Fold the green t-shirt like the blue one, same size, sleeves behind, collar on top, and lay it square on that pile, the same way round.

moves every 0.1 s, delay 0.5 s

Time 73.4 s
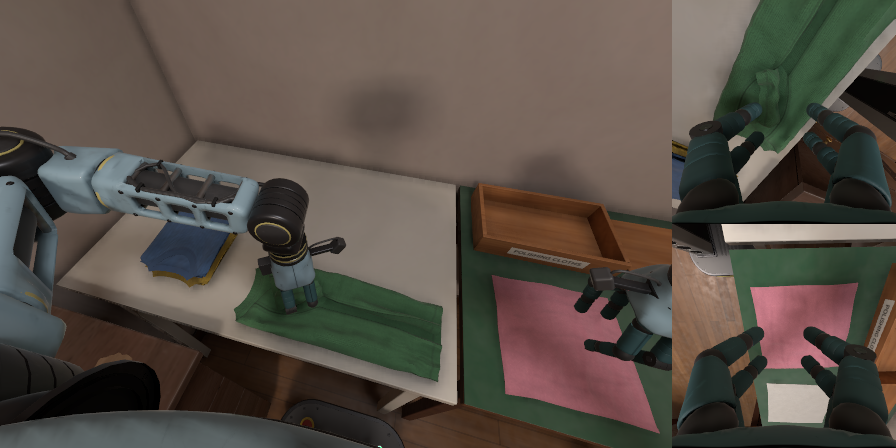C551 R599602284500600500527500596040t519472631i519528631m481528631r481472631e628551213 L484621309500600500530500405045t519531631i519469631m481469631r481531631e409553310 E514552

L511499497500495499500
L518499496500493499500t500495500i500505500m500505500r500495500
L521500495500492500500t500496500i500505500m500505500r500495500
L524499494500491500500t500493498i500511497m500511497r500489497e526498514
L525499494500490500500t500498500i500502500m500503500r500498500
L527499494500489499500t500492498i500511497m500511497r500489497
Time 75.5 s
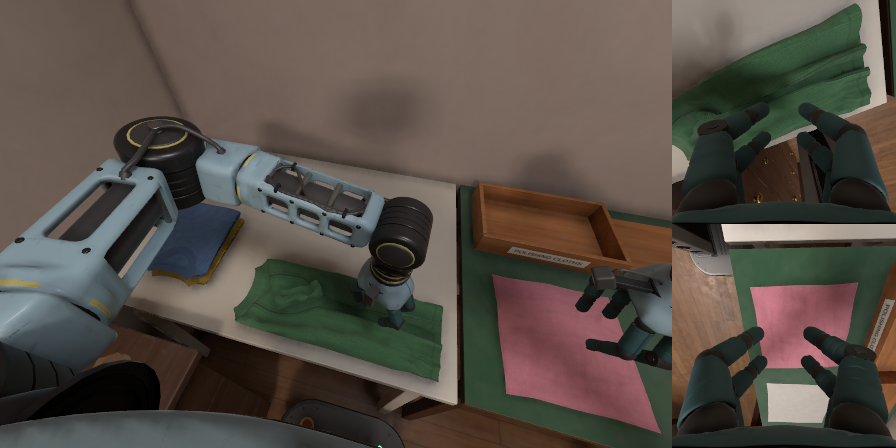C552 R599601284500600500527500596040t519472631i519528631m481528631r481472631e628551213 L525623300500600500578500437029t519523631i519477631m481477631r481523631e452557320 E514552

L519510494501489499500e517561472
L517510495501490499500e517549472
R499499499 L516510496501491500500e516537474
L514510496501492500500e515529477
L512510497501493500500e513522480
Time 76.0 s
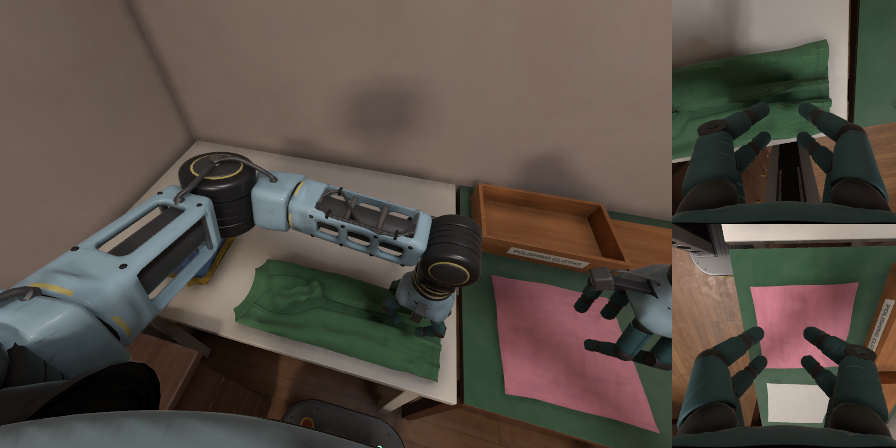C552 R599601284500600500527500596040t519472631i519528631m481528631r481472631e628551213 L539627297500600500589500455029t519523631i519477631m481477631r481523631e465572315 E514552

L509510497501494500500e510517483
L508509497500495499500e508513486
L506509497500496499500e506510488
L504508498500497499500e505508491
L503507499501497500500e504506492
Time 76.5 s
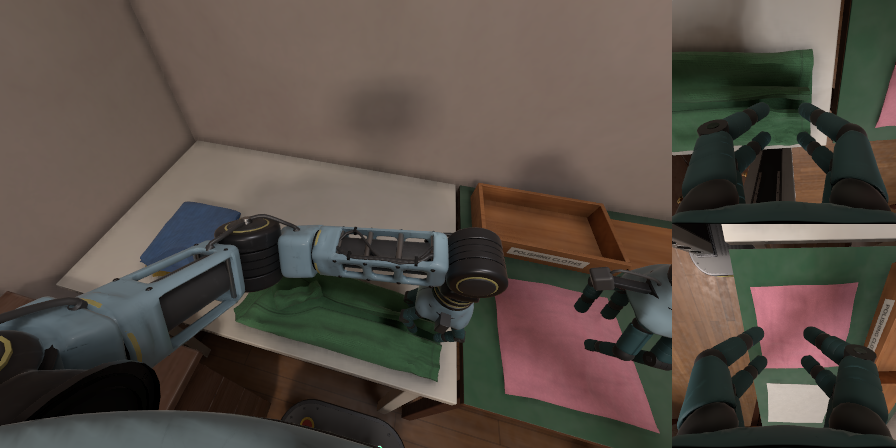C551 R599601284500600501527500596040t519472631i519528631m481528631r481472631e628551213 L546631295500600500594500466029t519523631i519477631m481477631r481523631e471588305 E514552

hold
hold
hold
L499500499
hold
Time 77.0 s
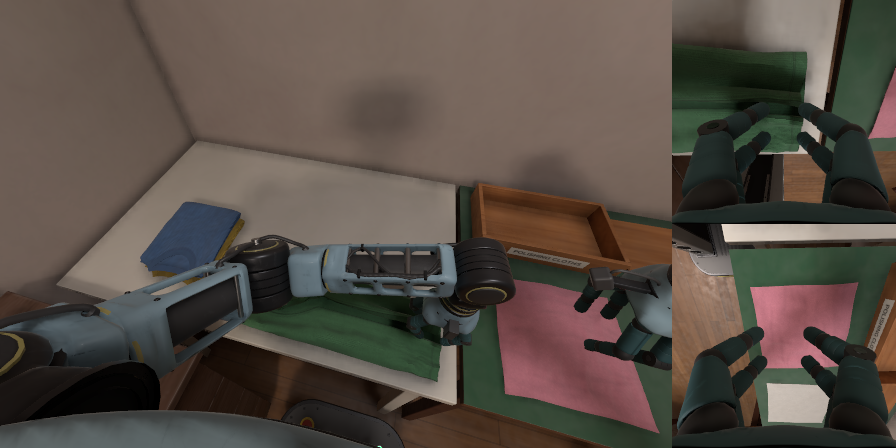C551 R599601284500600500527500596040t519472631i519528631m481528631r481472631e628551213 L549634295500600500596500472029t519523631i519477631m481477631r481523631e474592300 E514552

hold
L498500503
L498501507
L498503511499500499500
L498506511
L498509507
L499511503500500500500
L498512498
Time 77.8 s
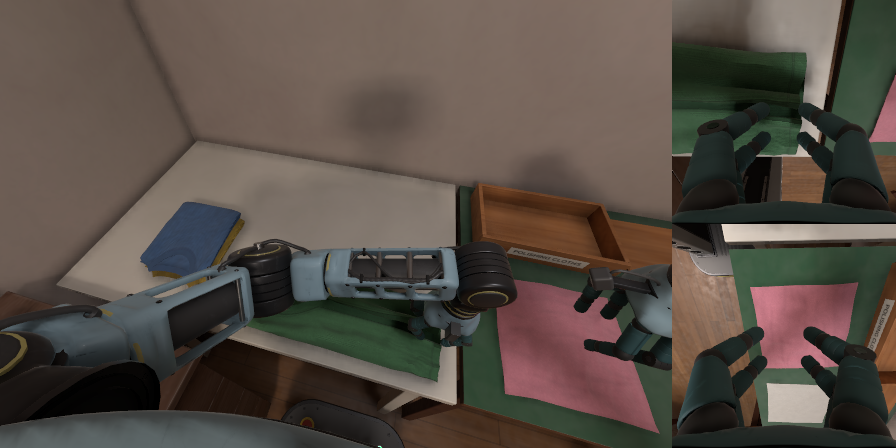C551 R599602284500600501527500596040t519472631i519528631m481528631r481472631e628551213 L549635295500600500596500473029t519523631i519477631m481477631r481523631e474593300 E514552

L498512495
L497511493
L497511492
L497509494
L498508496
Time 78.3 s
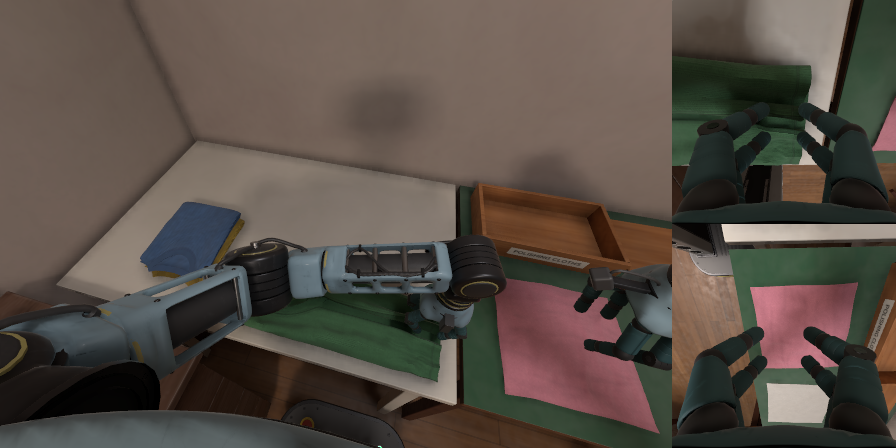C551 R599602284500600500527500596040t519472631i519528631m481528631r481472631e628551213 L549638298500600499596500473029t519523631i519477631m481477631r481523631e473593299 E514552

L498505498
L499503499
hold
hold
hold
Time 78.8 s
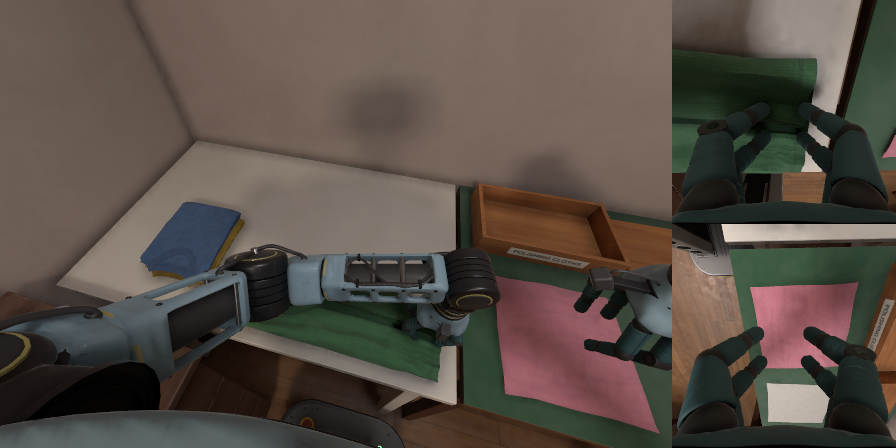C551 R599602284500600501527500596040t519472631i519528631m481528631r481472631e628551213 L549643296500600500596500473029t519523631i519477631m481477631r481523631e472596298 E514552

hold
L499500499
L499501499501500500500
L498502499t500501499
hold
Lt500501500
L499502500t500498500i500502500m500502500r500498500
L498502500t500494499i500511497m500511497r500489497
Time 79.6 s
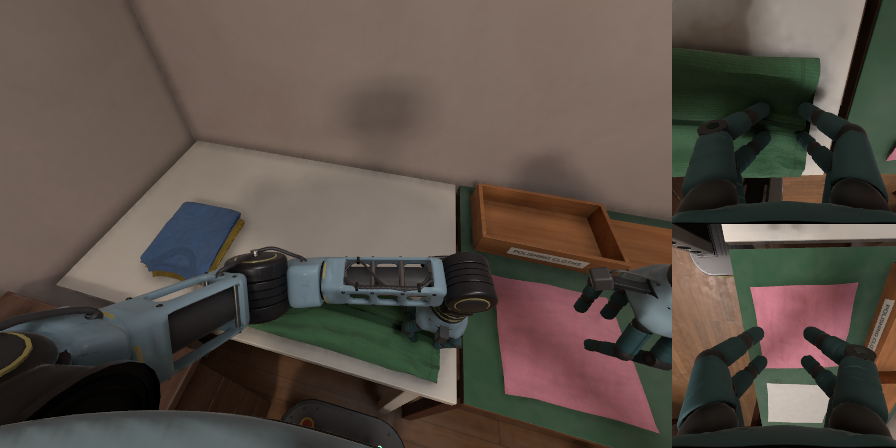C551 R599602284500600501527500596040t519472631i519528631m481528631r481472631e628551213 L549644296500600500596500473029t519523631i519477631m481477631r481523631e472596298 E514552

L497502500t500485495i500524491m500524491r500476491
L496502500t500476490i500536481m500535481r500465481
L496501500t500478489i500532481m500531481r500469481
L496501500t500485494i500521488m500523487r500477487
L496501500t500486494i500520489m500521488r500480489
L496501500t500485494m500520489r500481490
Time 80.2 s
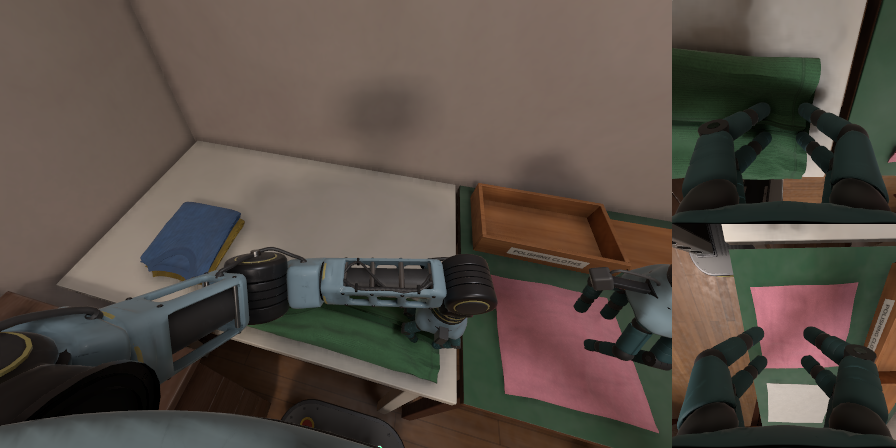C551 R599602284500600501527500596040t519472631i519528631m481528631r481472631e628551213 L548645296500600501596500473021t519520630i519482630m481482630r481517630e472596298 E514552

L496501500t500484492i500523486m500523486r500479487
L495502500t500481491i500525484m500526484r500476485
L495502501t500481490i500526482m500526482r500475483
L494502501t500480490m500526482
L494502501
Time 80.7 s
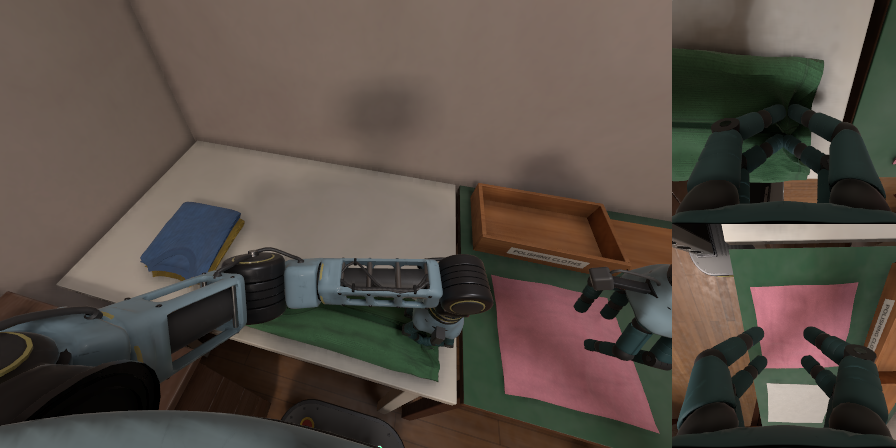C551 R599602284500600501527500596040t519472631i519528631m481528631r481472631e628551213 L547645296500600501596500473000t519511627i519495626m481494626r481505626e471596298 E514552

hold
L497503500i500527482
hold
hold
hold
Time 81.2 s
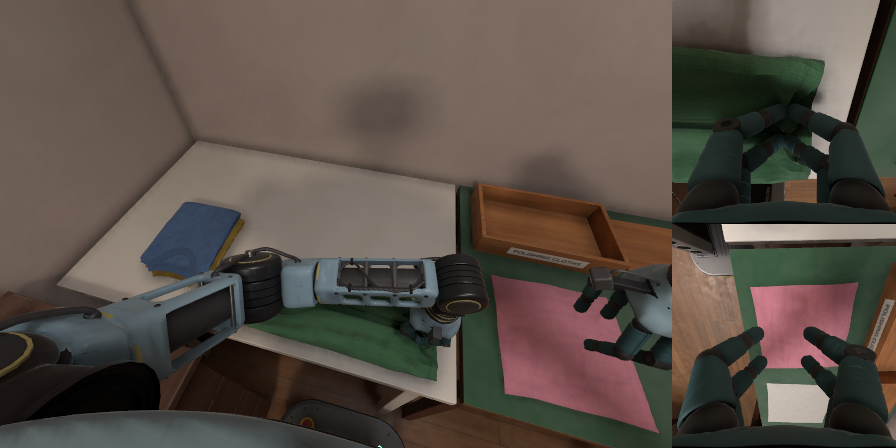C551 R599602284500600501527500596040t519472631i519528631m481528631r481472631e628551214 L546645297501600501596500473000t519511628i519495626m481495627r481505626e469597299 E514552

L498500500499500501500
L497497500
L497494501
L496490501499500499500m500527482
L496487500r500474482
L495485500499500498500m500527481
L494485501499500497500t500479489
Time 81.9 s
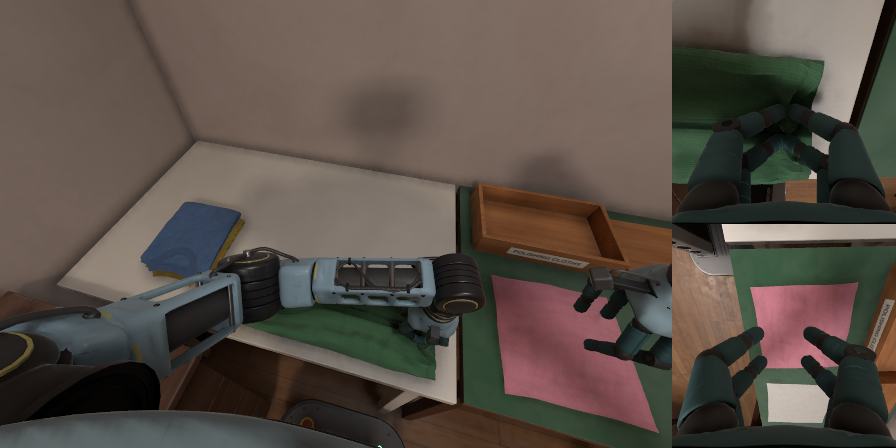C551 R599602284500600501527500596040t519472631i519528631m481528631r481472631e628551214 L545645297500600501596500473000t519511628i519495627m481495627r481505626e469597299 E514552

L494486501499500496500
L494487501499500496500
L494489501499500497500i500528481
L495493500499500498500r500473482
hold
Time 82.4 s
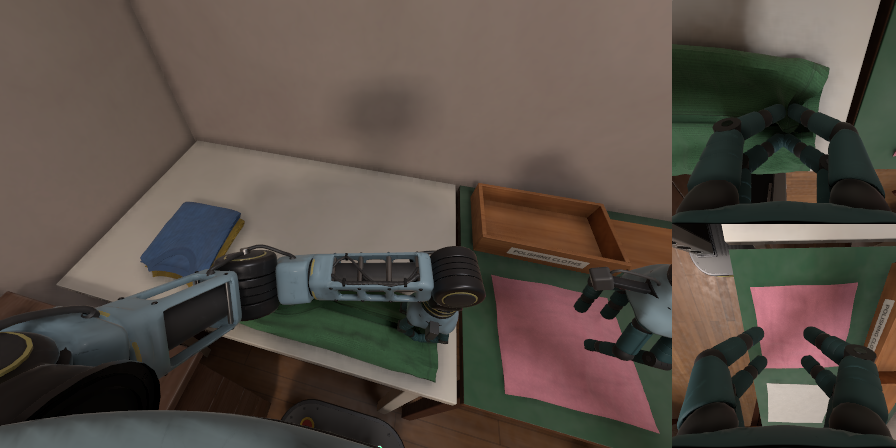C551 R599601284500600501527500596040t519472631i519528631m481528631r481472631e628551213 L544641297502600499596498473000t519510628i519495627m481495627r481505626e467597300 E514552

hold
Lm500528480r500473481
hold
hold
L501501500501500501500
